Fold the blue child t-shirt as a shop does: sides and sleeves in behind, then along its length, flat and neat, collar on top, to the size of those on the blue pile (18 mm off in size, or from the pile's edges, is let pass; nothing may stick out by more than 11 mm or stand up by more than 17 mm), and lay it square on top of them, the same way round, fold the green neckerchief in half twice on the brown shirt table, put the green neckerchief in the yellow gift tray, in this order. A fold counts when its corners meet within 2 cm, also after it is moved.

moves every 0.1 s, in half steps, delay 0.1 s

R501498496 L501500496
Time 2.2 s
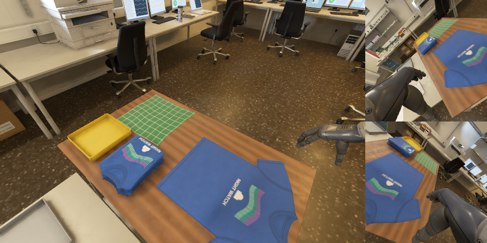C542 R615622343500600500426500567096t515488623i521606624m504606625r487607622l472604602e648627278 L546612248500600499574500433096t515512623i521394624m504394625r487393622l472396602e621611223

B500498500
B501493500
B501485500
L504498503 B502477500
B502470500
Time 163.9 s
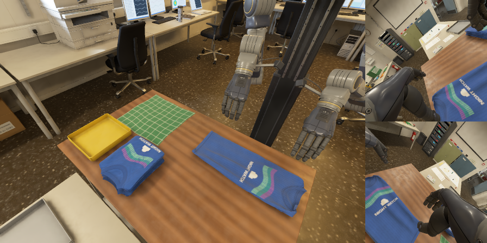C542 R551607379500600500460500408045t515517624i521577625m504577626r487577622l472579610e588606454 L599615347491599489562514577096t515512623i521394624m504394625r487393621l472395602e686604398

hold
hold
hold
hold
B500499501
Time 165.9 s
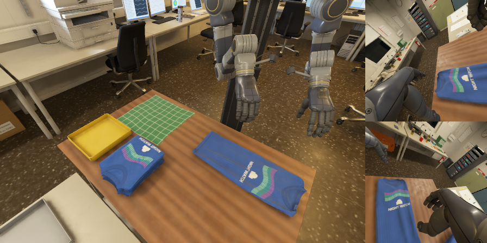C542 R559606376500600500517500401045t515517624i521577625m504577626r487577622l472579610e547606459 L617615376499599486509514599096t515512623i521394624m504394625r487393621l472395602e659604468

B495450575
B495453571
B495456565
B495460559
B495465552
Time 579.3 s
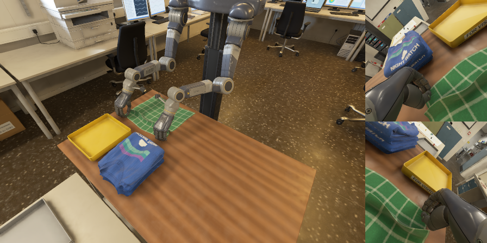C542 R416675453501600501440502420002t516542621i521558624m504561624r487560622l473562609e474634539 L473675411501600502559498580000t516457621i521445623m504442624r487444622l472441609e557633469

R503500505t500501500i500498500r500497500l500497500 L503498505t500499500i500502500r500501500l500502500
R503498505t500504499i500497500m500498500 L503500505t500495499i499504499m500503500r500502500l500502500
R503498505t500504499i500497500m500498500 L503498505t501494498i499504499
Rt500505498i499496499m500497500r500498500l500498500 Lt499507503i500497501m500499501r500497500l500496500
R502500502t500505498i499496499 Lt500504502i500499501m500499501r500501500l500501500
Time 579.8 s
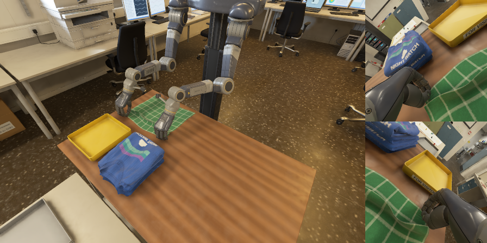C542 R417675454501600502440502420000t516544621i521556624m504558624r487557622l472558609e474635539 L473675412501600502559498580000t516456621i520446624m504445624r487446622l472444609e558633470

Rt500502500i500497499r500498500l500498500 Lt500506503i501499501r500498500l500498500
Rt501504499i500496499m500499500 Lt500500501r500503500l500504500
Rt499491503i500504501m500502501 Lt501492498i500503499m500502499r500503500
R502500502t500498501i500500501m500500501r500499500l500499500 Lm500503499r500504500l501504500
Rt501505499i500497500m500498500 Lt500495498
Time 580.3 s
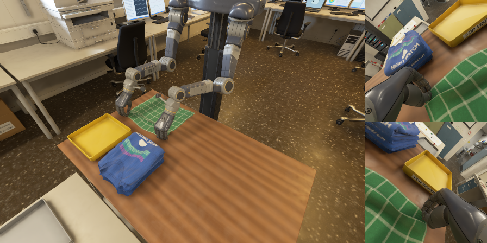C542 R417675454501600502440502420000t515541622i521555624m504557624r487554622l472556609e474635539 L473675412501600502559498580000t516457623i521446624m504445624r487447622l472445609e557633469

Rt502512496i500495498m500497499 L502500502t500501500i500500501m500500501
Ri500495498m500497499r500499500l500499500 Lt500506502i500498501m500498501r500495500l500495500
Rt501508497i500494498m500498499r500498500 Lt500505502l500495500
Rt500503499i500496499m500499500l500499500 Lt500500501i500502500m500503500r500505500l500502500
Rt499494503i500500501m500500502r500496500l500496500 Lt500497501i500504501r500505500l500505500
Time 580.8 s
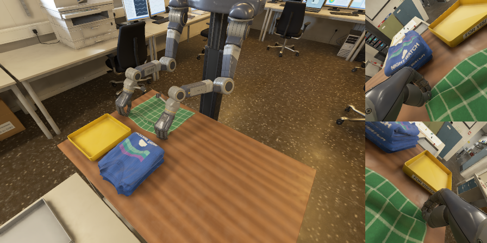C542 R417675455501600502440502420000t516546621i521555624m504554624r487552622l472555609e474635539 L473675412501600502560498580000t515460624i521445625m504445625r487445622l473443609e558633470

Rt499496503i500498501m500498502r500495500l500495500 L502502502500500498500m500504500r500506499l500506500
Rt500498502i500497501m500497501l501495500 Lt500495500i500506499m500504500r500503499l500505500
Rt500502501i500496500m500495500 Lt500494499i500506498m500504500
Rt500504500i500494499m500495499 Li500504499m500502500
Rt500505500i500494499m500495500 Lt501491497i499507498m500501499
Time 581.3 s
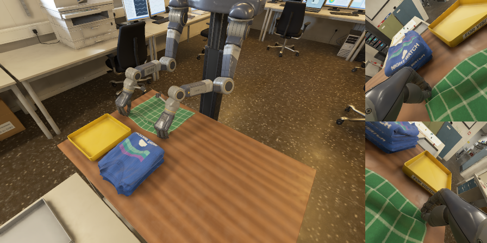C542 R417675454501600502440502420000t515542625i521553626m504550626r487547622l473549609e474635539 L473675412502600502560498580000t515458625i522449626m504450625r487452621l472451610e557633469

Ri500496499m500499499 Lt501485494i499511496m500502498
Rt501509497i499494498m500497498 Lt502481492i498513495m500504498
R500504502500500498500t502516494i498491496m501495497 Lm500504498
Rt503520492i498489495m501494497
hold
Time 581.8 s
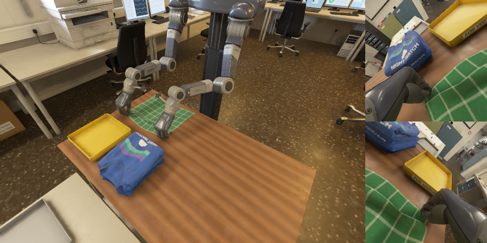C542 R417675454502600502440503420000t514545625i521551626m504548625r487547622l473549609e474635539 L473675412502600502560498580000t513456624i520450626m504450625r487453621l472451610e557633469

Ri499489496
Rt503517493
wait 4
L502500500
R502500502 L500498500
R500496500 L500494500
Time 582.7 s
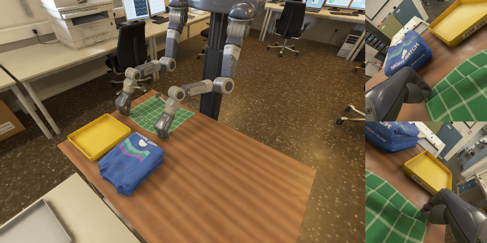C542 R417675454502600502440503420000t514545624i521551626m504548625r487547622l473549609e474635539 L473675412502600502560498580000t513456624i520450626m504450625r487453621l472451610e557633469

R500492500 L500492500
R500488500 L500488500
R500486500 L500486500
R498484500 L500484500500500502500
R498482498498500502500 L498480498t502496499i500503499m500501500r500497500l500497500
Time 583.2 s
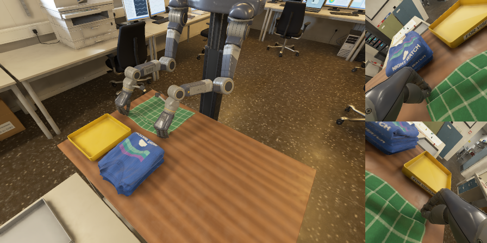C542 R417673454502600502440503420000t514545624i521552626m504548625r487547622l473549609e473634538 L473673412502600502559498580000t513456624i520450626m504450625r487453621l472451610e557632469

R498478498497500504500t501498500i500498499m500502500r500504500l500504500 L497478495498500502500t502497499i501502499l500496500
R498476498497500504500 L496476497495500503500t502500499i501500499m500499500e500492488
R496474497495500503500t501502499i500497499 L496476497495500503500t501499499
R496476497t501507497i499495498m500499499r500501500 L498476498
R498484498498500502500t501504499i499496499m500500499 L498482498498500502500t501496499m500501500
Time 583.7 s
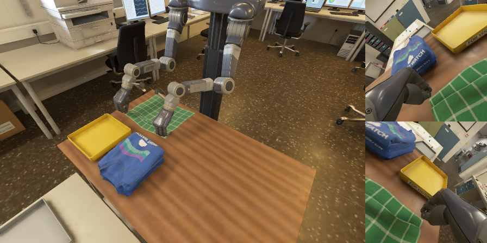C542 R416667453499600499440499420000t515543624i522552626m504550625r487551622l473553609e473634537 L472667410499600499559501580000t513459624i521451625m504449625r487450621l472447610e557631467

R498488498498500502500i500497499m500499500 L498488498
Rm500500501 L500494500498500502500
Rt500502499i500498499 Lt501497499
Rt500501499
Rt500501499i500501500m500501500
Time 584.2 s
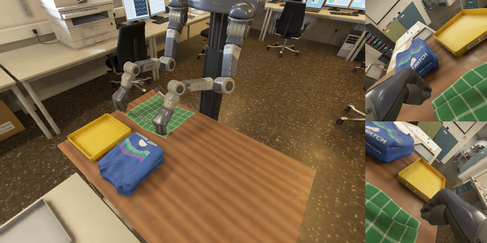C542 R415665452499600498440498420000t514542625i521550625m504549625r487551622l473553609e473633537 L472665410498600498559503580000t513459624i521451625m504450625r487450621l472447610e557631467

Ri500501500
Rt501503499
R502500502t501504499 L502500502500500498500i501498500
R501502504502500498500m500499500 L502502502503500496500
R503508505505500495500 L503508505507500497500t501497499
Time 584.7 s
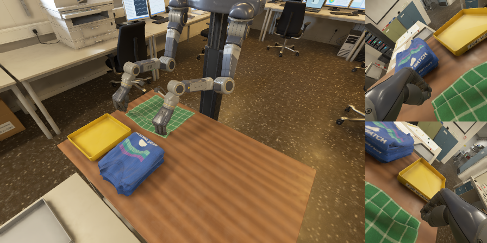C542 R415665452499600499440499420000t513541624i521549625m504550625r487551622l473553609e473633537 L472665410500600499559501580000t513459624i522451625m504450625r487450621l472447610e557631466

R503512505507500493500 L505512505509500495500
R505516507509500493500t501503499 L505516507509500491500
R507518509511500492500 L505518507509500491500
R505518507511500494500 L505518507509500493500
R503514507507500495500 L505514505507500495500
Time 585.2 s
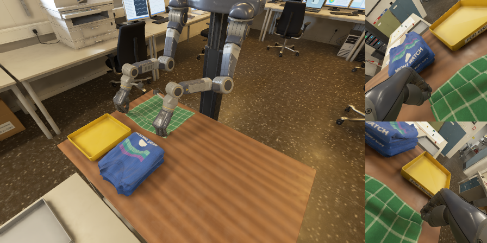C542 R416670454506600508441510420000t513541624i521549625m504550626r487551622l473553609e471631535 L473670412506600508559490580000t513459624i522451625m504450625r487450621l472447610e555629465

R505512505505500497500 L503512505505500497500
R505512505i501502500 L503512505
R503510505 L503510505502500498500
R503510505500500498500 L503510505
R501508504 L501508504
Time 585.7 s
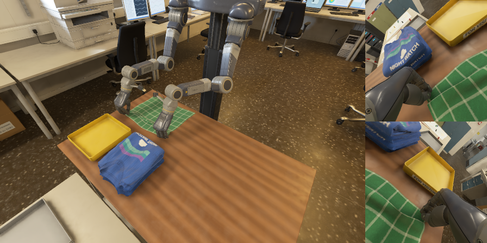C542 R417673455508599510441513421000t514541624i522549625m504550626r487551622l473553609e471631535 L474673412508599511559487580000t513459624i522451625m504450625r487450621l472447610e554629465

R502506502 L501506504
R502506502502500500500 L502504502
L502502502
R502500502t501506498i500500499m500496499r500496500l500496500 L502502502
R502500502t502513496i499496498m500495498 L500500500t502491497i499504498m501502499r500503500l500504500
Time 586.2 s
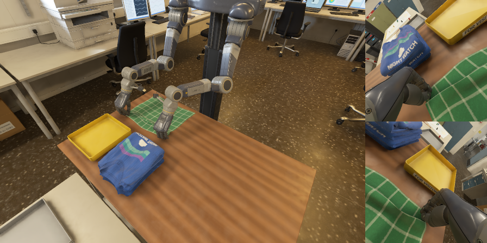C542 R417675455508599511441514421000t514541624i522549625m504549625r487550622l473552610e471631535 L474675413508599511559487580000t513459624i522451625m504450625r487450621l472447610e554629466

R500500500t503519493i499493496m501494497 L498500498t503484494i499507497m501503498
R497500495t503520493i499493497 L497498495t503480493i499509496m501504498
R495498493498500500500 L497498495
R493498493498500502500i498493497 L495498493498500502500i498507497m500504498
R493498493495500503500t503519494 L493498493495500503500t504482493i497507497
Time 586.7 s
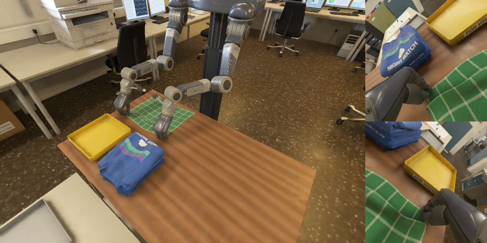C542 R416675454508599511441513421000t513543624i522548625m504548625r487547622l473549609e470630534 L473675411508599510559487580000t513457624i523454624m505450625r487453621l472451610e553628465

R493498491493500503500t503519493 L493498491495500503500t504482493
R493500491493500505500t504519493 L493500491493500505500
R491500491491500507500i499492497 L494500489491500507500
R493500491489500508500 L494498489489500508500
R493500491488500510500 L493500491488500510500
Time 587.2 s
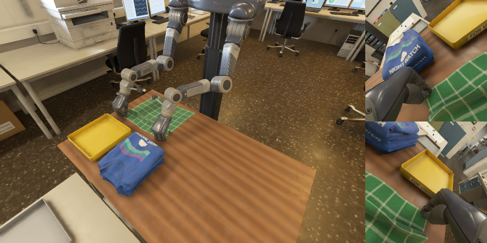C542 R414675450503600503440504420000t513544625i522549625m504549625r487547622l473549609e471631535 L470675407502600503560496580000t512457624i521453625m504450625r487453621l472451610e554629465

R493500491486500512500m500494497 L493500491486500512500i499509496
R493500493484500512500 L493500491484500512500
R493502493482500513500 L493500493482500513500
R493502493482500513500 L493500493482500513500
R495502493482500513500 L495502493482500513500
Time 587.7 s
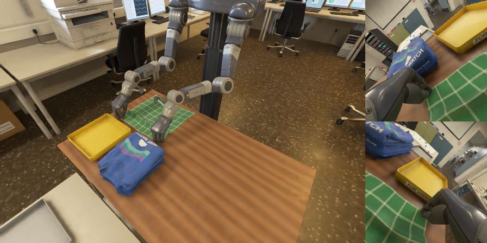C542 R411675447491599488441485421000t513544624i522549625m504549626r487547622l473549609e473635539 L468675404491599488559515579000t512456624i521451625m504449625r487453621l472451610e557633469

R497502493482500513500 L495502493482500513500
R497502495484500514500 L497502495484500514500
R497502495486500512500t504518493 L497502495486500512500
R498502498489500508500 L499502496491498509500
R498502498493500505500m501493497 L500502498493498505500
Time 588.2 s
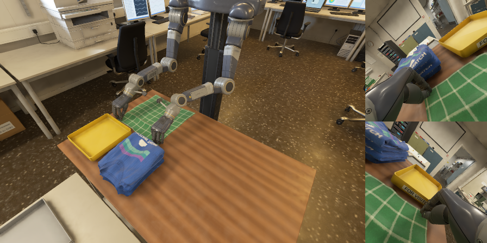C542 R410675445481595475443469424000t513545624i522549625m504549626r487547622l473549609e476637543 L466675402481595475557532576000t512455624i521451625m504449625r487453621l472451610e560636473

L500500500
hold
hold
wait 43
R502498502 L502496502
R502494502 L502492502
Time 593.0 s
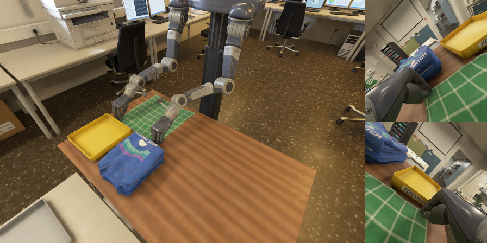C542 R409675445480594473444466424000t513545624i522549625m504549626r487547622l473549609e476638544 L466675402480594473556534576000t512455624i521451625m504449625r487453621l472451610e560637474

R503486505 L504484503
R505478507 L505480505
R505476507t503512495i499495498m500497497r500502500l499503500 L505478507t504489496i499506497m500502498r500498501l500497500
R507478507498500500500t502503498i499499499m500500498r500504500l499505500 L505478509t503498499i500500499m500499499r500495501l499493501
R510478512t502490500i500504499m500510500r500510500l500512500 L508478513t502510500i501489501m500491500r500489501l499488500
